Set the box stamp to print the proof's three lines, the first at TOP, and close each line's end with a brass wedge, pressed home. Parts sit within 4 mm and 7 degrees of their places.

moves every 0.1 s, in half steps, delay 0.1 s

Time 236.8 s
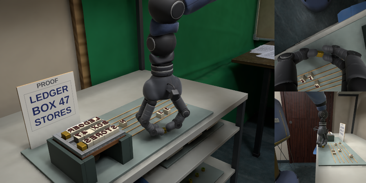C522 R515599416500600493403499475013t500481658i515514659m485518661e613475450

R498494508463500496500
R498494508463500496500t500503499m500495497
R497494505463500496500
R497494505463500496500e505532512
R499496506463500496500
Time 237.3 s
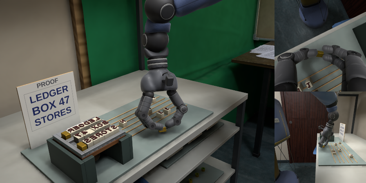C522 R514598418504592461403494476013t500481659i515514659m485518660e617484453

R499496506464500494500
R498498508464502494500
R498498508463502496500
R499500506465500497500
R497500505468500496500e461520504
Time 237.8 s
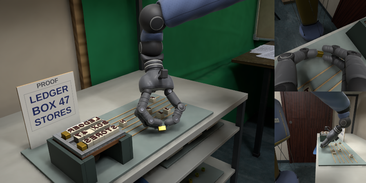C522 R514597420507574433403490479013t500481659i515514659m485518660e612493456

R495500504472500496500
R498500504
R501500503496500500500
R500496500
R500498500
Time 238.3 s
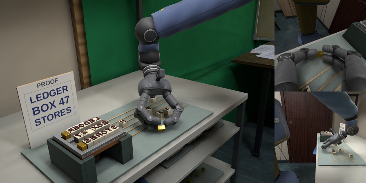C522 R514597421508562422403488481013t500481659i515514659m485518660e608494456

R499500502
R499500502
R499500502
R499500502
hold
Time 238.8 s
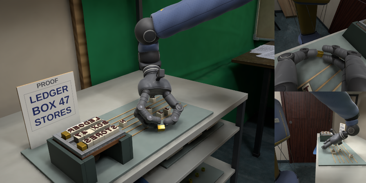C522 R514598423508562422403488481013t500481659i515514659m485518660e607494456

hold
R499498497
hold
Rt500502499m500496498
Rt500501500m500499500
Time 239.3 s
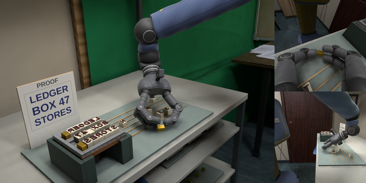C522 R514598423508562422403488481013t500481659i515514659m485518660e607494456

Rt500499500i500501500m500501500
Rt500498500i500503500m500502500
Rt500496500i500504500m500504500
Rt500496500i500506500m500504500
hold
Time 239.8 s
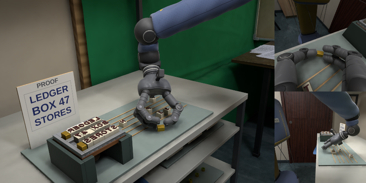C522 R514598423508562422403488481017t500479659i515516659m485519660e607494456

Ri500504501
hold
hold
R499496497
R499486497503500499500
R500478496507500499500
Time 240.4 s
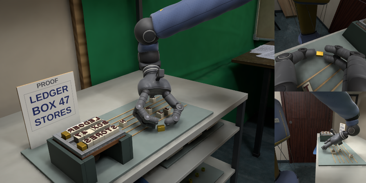C522 R514597423508563422403488481023t500476659i515521660m485522660e607494456

R501478494520500502500
R501484494530502503500
R501486494535502503500
R501488494535502503500
R498488495535502503500
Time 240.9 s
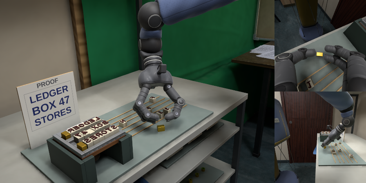C522 R514594422506580440403491479023t500476659i515521660m485522660e615487454

R500488496535502503500e517466489
R500490496535502503500e511464488
R501490494535502503500
R501490494535502503500
R501492494535502503500
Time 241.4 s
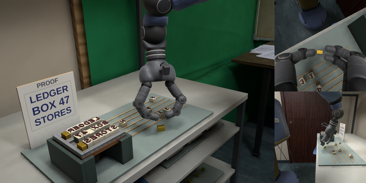C522 R514592422502595468402495480023t500476659i515521660m485522660e618478451

R501492494535502503500
R501492494535502503500
R500488496533502502500e484464484
R498488495529500502500
R500490496518500501500
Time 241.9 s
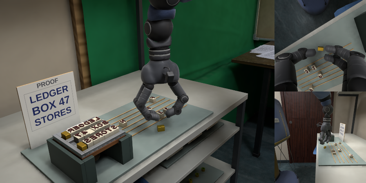C522 R514591422499600497402499480023t500476659i515521660m485522660e614469447

R501494498
hold
hold
hold
hold
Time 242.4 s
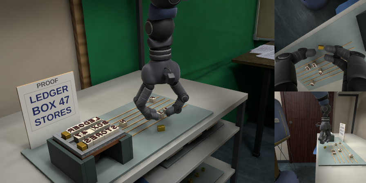C522 R514590423499600500402499481023t500476659i515521660m485522660e614468447

hold
R499492497t500505500i500496500m500495500
R499490497t500503499i500499499m500498499
R499496497500492500500t500504498i500498499m500497499
R498504499500484500500t500500499
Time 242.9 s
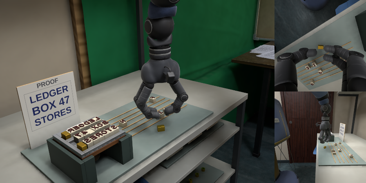C522 R514589423499600500402499478017t500480658i515520659m485519660e614468447

R498508499500474500500t500501500i500498500m500498500
R499506497500466500500t500502500
R499504497500464500500t500501501i500498501e498498499
R499502497500464500500t500501500i500499500
R499502497502462501500t500499500i500501500
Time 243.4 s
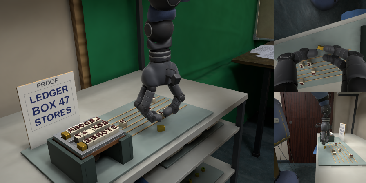C522 R514592423500600500411499454014t500481658i515518660m485518660e613468447

R499502497502462501500t500500501i500500501
R500502500500464500500
R500502500500464500500i500499500e501498498
R498502499500462500500
R499500497500462500500
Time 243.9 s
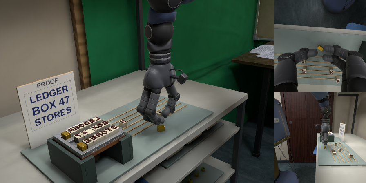C522 R514593423499600500435499424014t500481659i515517660m485517660e612467446

R499500497500464500500t500500499
R499502497500464500500e500498500
R499502497500464500500
R499500497500464500500
R499502497500464500500
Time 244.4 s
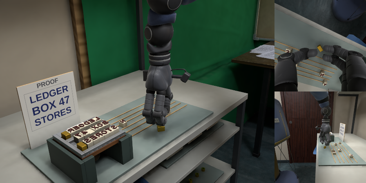C522 R513594423499600500461499408014t500481658i515517660m485517660e612466445

R499502497500464500500
R499502497500464500500e498496499
R499502497502464501500
R499502497502462501500
R499504497500464500500
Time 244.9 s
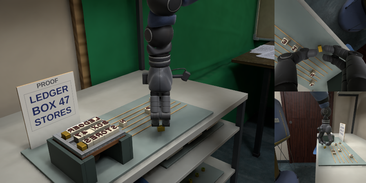C522 R513595423499600500498500400014t500481658i515517660m485517660e611465445

R498504499500468500500
R499508497500472500500e497500501
R499514497500482500500
R499516497
R501512498
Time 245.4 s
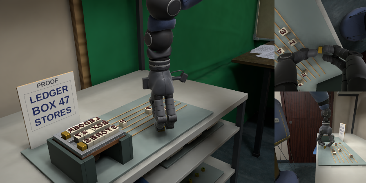C522 R513599423499600500518500402014t500481658i515517660m485517660e609466445

hold
hold
hold
R497496496t500504500i500496500m500496500
R498496495t500505500i500495500
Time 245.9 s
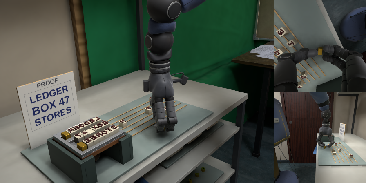C522 R513599423499600500518500402013t500482658i515517660m485517660e610466446

Rm500495500
Rt500504500i500495500m500495500
Rt500498500i500500499m500499500
R501498498500498500500t500501499i500499499
Rt500503497i500498498m500498498
